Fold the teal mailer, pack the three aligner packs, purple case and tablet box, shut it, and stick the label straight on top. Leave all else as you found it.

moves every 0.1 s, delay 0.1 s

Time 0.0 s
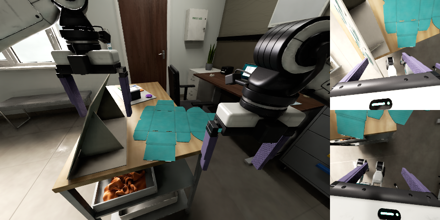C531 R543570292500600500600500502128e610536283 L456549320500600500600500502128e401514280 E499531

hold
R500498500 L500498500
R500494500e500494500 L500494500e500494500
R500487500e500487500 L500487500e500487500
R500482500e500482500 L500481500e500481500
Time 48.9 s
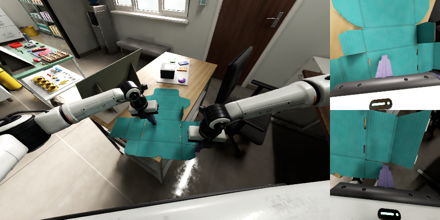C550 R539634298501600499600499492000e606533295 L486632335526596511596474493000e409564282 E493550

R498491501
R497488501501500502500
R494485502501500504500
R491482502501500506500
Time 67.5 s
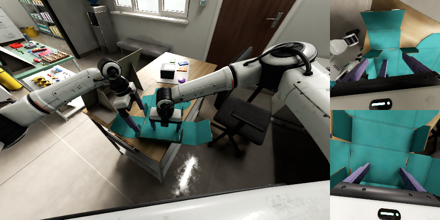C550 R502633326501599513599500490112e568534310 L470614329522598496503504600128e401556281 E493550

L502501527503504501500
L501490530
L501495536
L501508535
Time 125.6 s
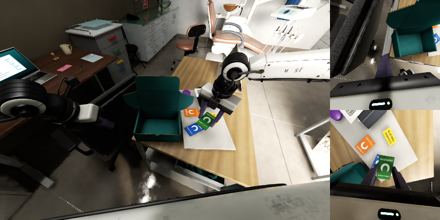C550 R545607320500600503567502426053e613521288 L444601311521592534598479495000e369537245 E493550

R436500498500527502500
R435500506501526501500
R436500510501526501500
R436502510501526502500
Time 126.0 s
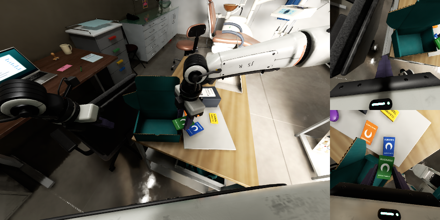C550 R517607319501600503532503405053e591517301 L444601311521592534598479495000e369537244 E493550

R436506510501525502500e441503513
R443519509501520502500
R455537508501512501500
R470547506501506501500
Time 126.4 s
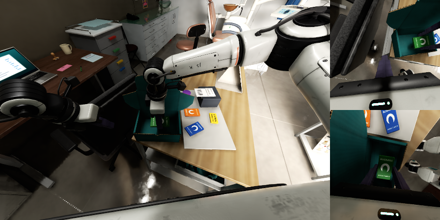C550 R494611323501600503502503400053e564520308 L444601311521592534598479495000e369537244 E493550

R482546505
R491536504
R497522502
R500510501
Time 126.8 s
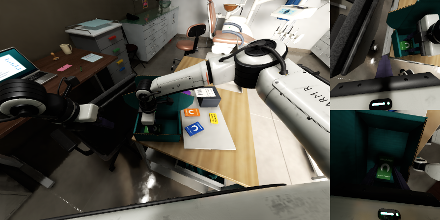C550 R484630324501600504497504400053e552532309 L444601311521592534598479495000e369537244 E493550

R501504501
hold
hold
hold
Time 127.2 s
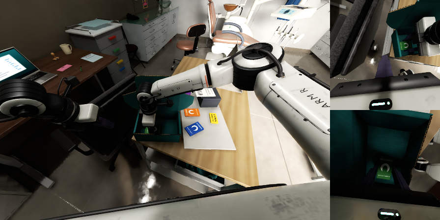C550 R485632324500600504497504400053e552534309 L444601311521592534598479495000e369537244 E493550

hold
hold
R500500500500500500518
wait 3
R501496500
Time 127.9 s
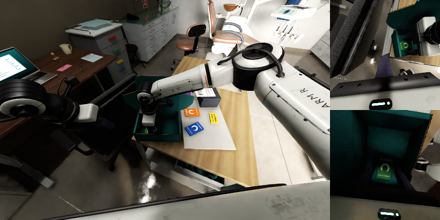C550 R485632325500600504497504400071e552534309 L444601311521592534598479495000e369537244 E493550

R507473499
R515449498
R528444497500497501500
R541453495499494502500e550469493
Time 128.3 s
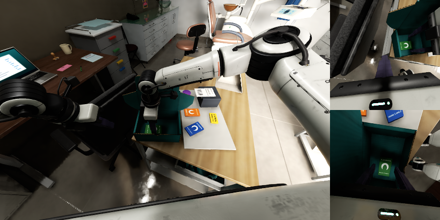C550 R489617324500600505498505400071e557526309 L444601311521592534598479495000e369537244 E493550

R553471494497491504500e563481489
R562489493496488505500
R566498492497486505500
R566500492497486505500
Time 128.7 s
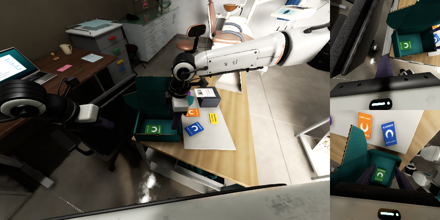C550 R509607322493600502510503401071e584519304 L444602311521592534598479495000e369537244 E493550

R566501493496486505500
R563503496496485505500
R545514510497485505500
R524524523497487505500e507514496
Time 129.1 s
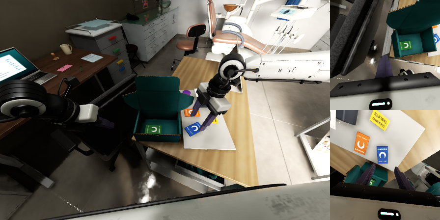C550 R539608320484599495534501406071e612524289 L444602311521592534598479495000e369537244 E493550

R510526521497491503500e494510507
R504520512499494501500
R502511504
hold
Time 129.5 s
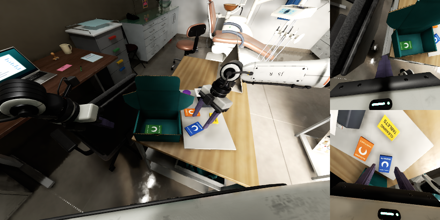C550 R544617327480597489545499411071e613529289 L444601311521592534598479495000e369537244 E493550

hold
hold
hold
R502513501500500501500
R503526502
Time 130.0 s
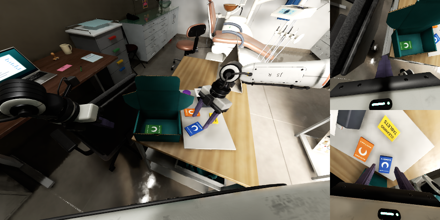C550 R544617328481598490545500411071e613529290 L444601311521592534598479495000e369537244 E493550

R503528501 L500500500
R501521501
R500514500
R500509500
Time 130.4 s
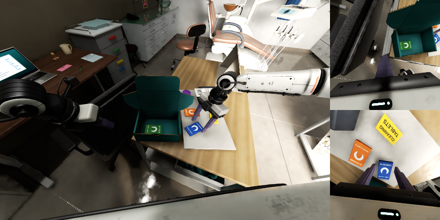C550 R545628328480597490545500411071e612534291 L444601311521592534598479495000e369537244 E493550

R501505500
hold
hold
hold
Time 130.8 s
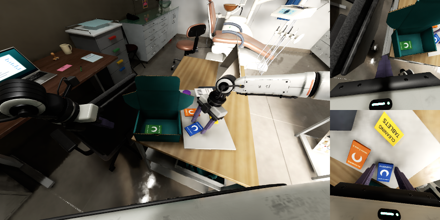C550 R545630328480597490545500411071e612535291 L444601311521592534598479495000e369537244 E493550

hold
hold
R500500500500500500477
hold
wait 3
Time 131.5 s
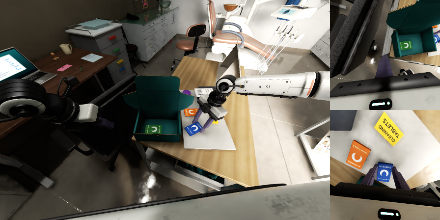C550 R545630328480597490545500411054e612535291 L444601311521592534598479495000e369537244 E493550

hold
R499496500
R498473496500503500500
R497450491501507500500
R495446482501511500500e514476484
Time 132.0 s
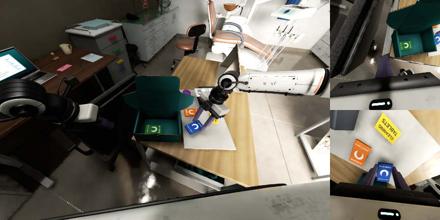C550 R544622327479597491542501409053e613533289 L444601311521592534598479495000e369537244 E493550

R488456476500513500500
R468475483500513500500
R448492495500513500500
R438500503500513500500e456490535
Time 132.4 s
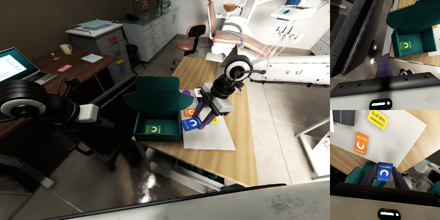C550 R534607320478598497524502403053e616525286 L444602311521592534598479495000e369537244 E493550

R437501507501513501500e451491533
R437501508502513501500e449494529
R438506508502512502500e447498525
R446523507501509502500
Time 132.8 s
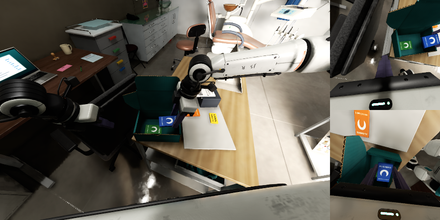C550 R507607322479598502505503400053e594521301 L444601311521592534598479495000e369537244 E493550

R458538506501506501500
R474543503
R486539502
R494528502
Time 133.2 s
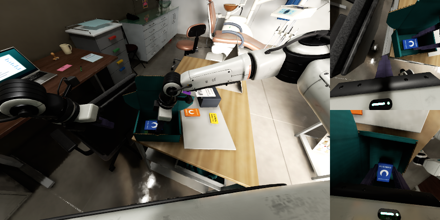C550 R491622324478598504497504400053e576528308 L444601311521592534598479495000e369537244 E493550

R499516501
hold
R501502500
hold
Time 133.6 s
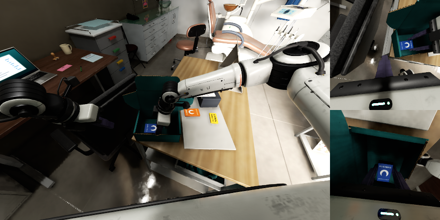C550 R490628324478597505497504400053e573533309 L444601311521592534598479495000e369537244 E493550

R500500500
hold
hold
hold
R500500500500500500518
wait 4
